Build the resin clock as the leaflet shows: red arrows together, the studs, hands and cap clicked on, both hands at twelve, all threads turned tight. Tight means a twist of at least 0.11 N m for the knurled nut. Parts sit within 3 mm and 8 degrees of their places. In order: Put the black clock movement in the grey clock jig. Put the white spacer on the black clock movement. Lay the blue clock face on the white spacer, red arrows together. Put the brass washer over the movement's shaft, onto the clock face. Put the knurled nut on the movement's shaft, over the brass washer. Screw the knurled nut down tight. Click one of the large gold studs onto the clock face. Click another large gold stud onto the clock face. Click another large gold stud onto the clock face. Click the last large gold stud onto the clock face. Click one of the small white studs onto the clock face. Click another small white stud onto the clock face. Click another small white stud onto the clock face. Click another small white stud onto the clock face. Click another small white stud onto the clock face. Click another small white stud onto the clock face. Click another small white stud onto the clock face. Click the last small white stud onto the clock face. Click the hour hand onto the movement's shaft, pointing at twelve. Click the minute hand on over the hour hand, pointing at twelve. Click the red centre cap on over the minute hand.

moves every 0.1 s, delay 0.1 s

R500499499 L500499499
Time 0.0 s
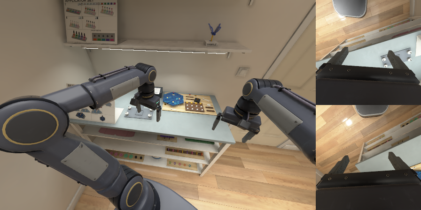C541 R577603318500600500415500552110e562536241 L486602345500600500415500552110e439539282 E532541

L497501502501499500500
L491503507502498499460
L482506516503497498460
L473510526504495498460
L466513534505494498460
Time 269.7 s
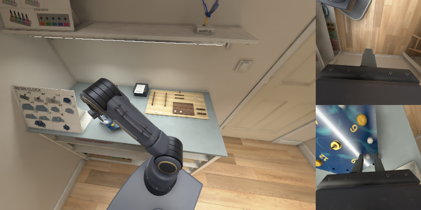C549 R401662357500600501437500422027e453562315 L403612183499600500487500401000e477535200 E446549

hold
hold
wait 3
R500502499
R500504499
R500506500
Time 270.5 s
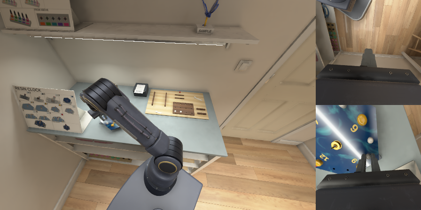C549 R401662357500600501437500422013e453562315 L403612183499600500487500401000e477535200 E446549

R500509500
hold
R501507499
R501501499
R501497499499500500500
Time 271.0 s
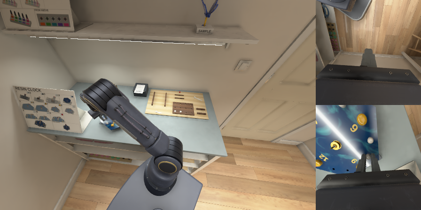C549 R401663357500600501437500422013e453562315 L403612183499600501487500401000e477535200 E446549

R501495499
R501493499
hold
hold
hold
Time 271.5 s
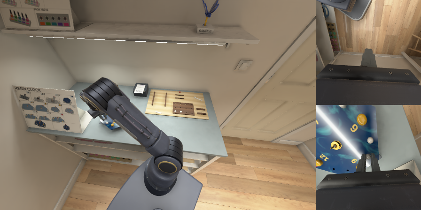C549 R402661357500600500437500422013e454561315 L403612183499600500487500401000e477535200 E446549

R500499499
R500501499
R500502499
R500502499500500500513
hold
hold
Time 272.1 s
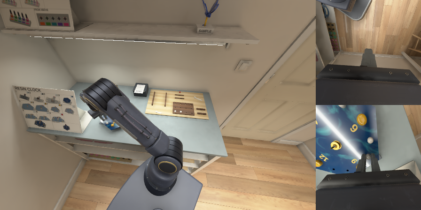C549 R401662357500600500437500422013e453562315 L403612183499600500487500401000e477535200 E446549

hold
hold
hold
R502499500
R502493500
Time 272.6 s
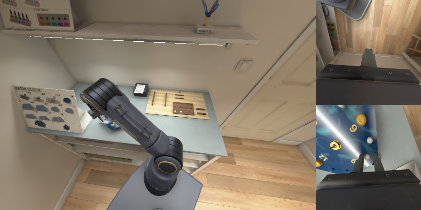C549 R401662357500600500437500422026e453562315 L403612183499600500487500401000e477535200 E446549

R502486500
R506477501500501500500
R515474502500503500500
R529481504500507500500
R543490506500510500500e522479496
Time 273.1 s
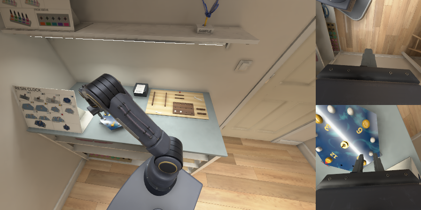C549 R408652358500600500433500426026e460555314 L403612183499600500487500401000e477535200 E446549

R552497507500512500500
R554500507500513500500
R555501508500513500500
R555501508500513500500
R556501508500513499500
